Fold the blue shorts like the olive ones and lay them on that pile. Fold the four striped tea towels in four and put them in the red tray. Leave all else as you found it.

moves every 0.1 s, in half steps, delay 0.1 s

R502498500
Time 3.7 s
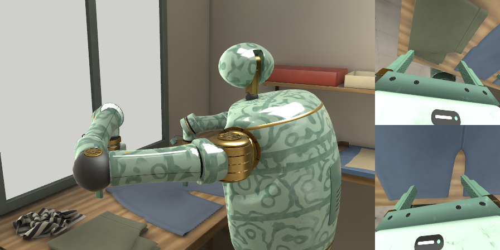C514 R504647612501600500543499590110e559597658 L442618528500600500543500590110e448577457

R515486516500506500500
R534464543500514500500 L502498500
R548448562500518500500
R554444566500520500500
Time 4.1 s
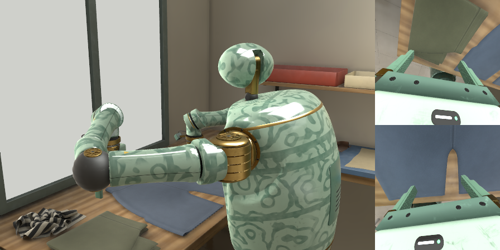C514 R509642618500600500549500587110e564594660 L442618528500600500543500590110e448577457

R552446564500520500500
R552446564500520500500
R552446566500520500500
R552446568500520498500
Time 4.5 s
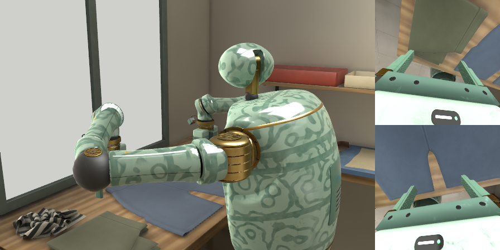C514 R520631631500600500561500579110e583583662 L442618528500600500543500590110e448576457

R552446566500520498500
R552446564500520500500
R552444566500520500500
R552444568500520500500
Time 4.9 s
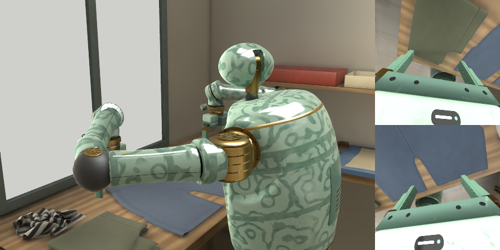C514 R531619645500600500572501570110e600576659 L442618528500600500543500590110e448576457

R552446566502520498500
R552446566502520498500
R552446566500520498500
R552446566500520500500
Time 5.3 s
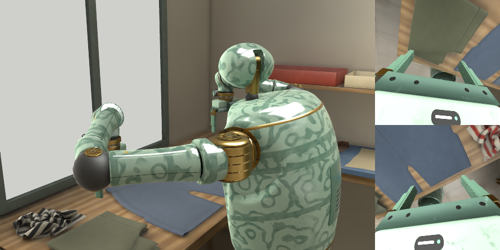C514 R542607659500600500581500559110e611571654 L442618528500600500543500590110e448576457

R552446566500520500500
R552446566502520500500e519476485
R540460549502516498500e512474490
R519480523e506482494
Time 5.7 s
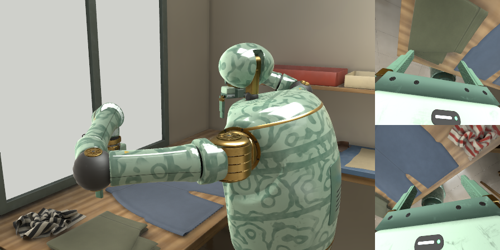C514 R553596673499600500589501546110e616568650 L442618528500600500543500590110e448576457

Re502494498
hold
hold
R502488500506506502500
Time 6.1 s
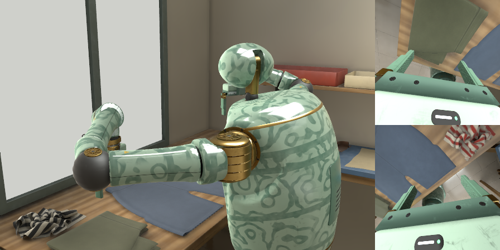C514 R554595675500600500590500545110e617565649 L442618528500600500543500590110e448576457

R504470502516516501500
R506456502522522501500e508468488
R506452502524524501500e509458484
R506450502524524501500e509452480
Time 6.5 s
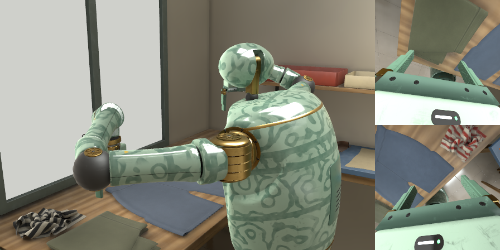C514 R555588675500599512594496533110e618562648 L442618528500600500543500590110e448576457

R506450502524524501500e509448478
R506452502526524501500e509446474
R506450502526524501500e507440468
R508450504524524501500e505444468
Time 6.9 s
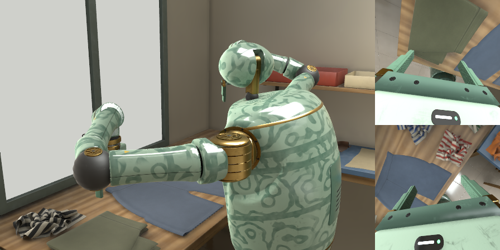C514 R556578676504595530599491515110e620551643 L442618528500600500543500590110e448576457

R508450504524524503500
R508450504524524503500
R508450502524524501500
R508450502524524501500
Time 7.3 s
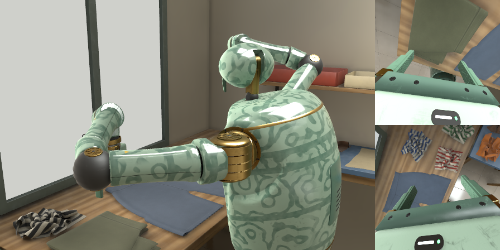C514 R557567677509589545600492496110e620540637 L442618528500600500543500590110e448576457

R508450502524524501500e493456470
R510448502526524501500e491458470
R510450500526524501500e487462470
R510448500524524501500e485464471
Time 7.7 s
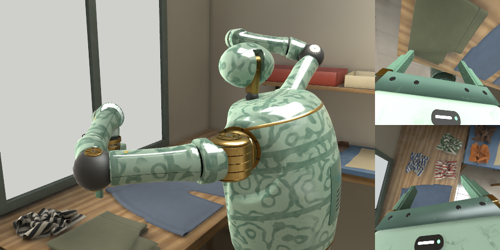C514 R559557677518579559597495477110e618530630 L442618528500600500543500590110e448576457

R508448500524524501500e483462469
R508460500518518501500e487468474
R504482500510508502500
R502496500
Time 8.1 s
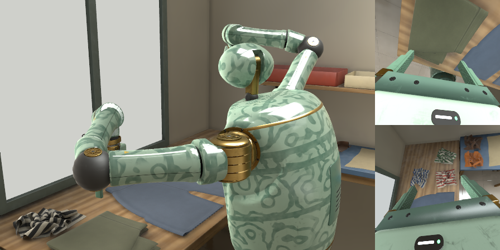C514 R560548677527570566593500462110e615522624 L442618528500600500543500590110e447576457

hold
hold
hold
hold
R504500500
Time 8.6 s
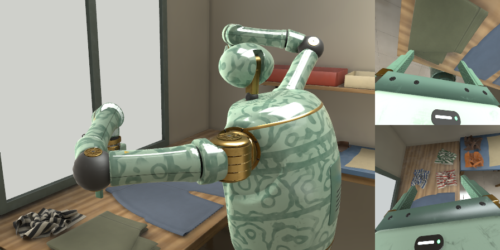C514 R560548677527570567593501462110e615522624 L442618528500600500543500590110e448576457

hold
hold
hold
R485518475494488496496 L492500506500498502496
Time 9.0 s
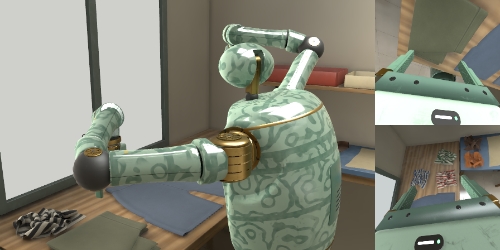C514 R560548677527570567593501463110e615522624 L442618528500600500543500590110e448576457

R472538451488474492491 L484500515500496502491
R466548439484468491500e504512512 L481500519502496502500
R466550439484468493496e501514518 L481500519502496504496
R466550439484468493500e497512518 L481500519
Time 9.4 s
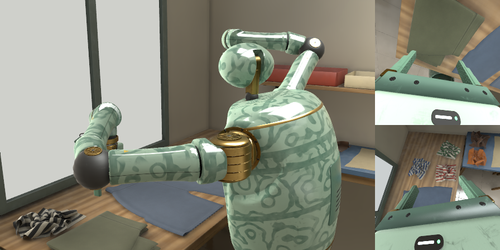C514 R554555667519574565598493480097e616523624 L439619531498600501541500591097e447577459

R466550437484468493496e493510518 L481500519500496504496
R466550439482470493500e487510522 L481502519
R464550439482468493495e483510525 L481502519502496504495
R466548439484468493500e479510527 L481500519502496504500
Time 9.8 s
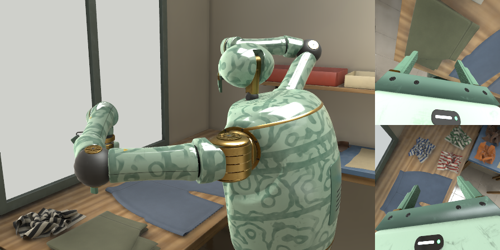C514 R547566654509580559599486503088e615525628 L435619535496600501539501592088e446577463

R468548437484468493496e475508527 L483500519502496504496
R466550437482468493500e469506529 L483500519502496502500
R466550437482468493496e463504529 L481500519500496502496
R466548437484468493500e459504527 L481500519500496504500
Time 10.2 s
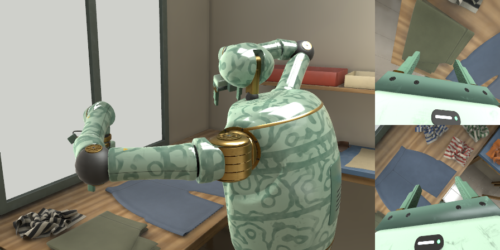C514 R540576641501586550594483528080e610526634 L431619539495600502536500593080e446578467

R468550437484468493495e455502526 L481500519502496504495
R468550437484468493500e449500526 L481500519502496504500
R468542443484470493496e447498522 L481500519502496504496
R479526463488482494500e464500513 L483500519502496502500
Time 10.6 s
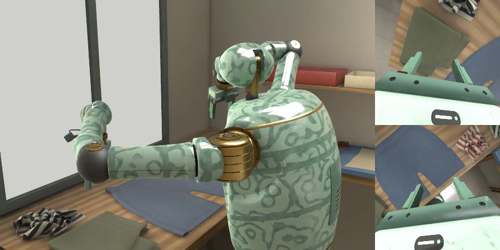C514 R533587628496591541584481550071e600526639 L426619543492600502533501594071e446578472

R492510486e486504506 L483500517500496502500
Re500504504 L490498510
L498498504
hold
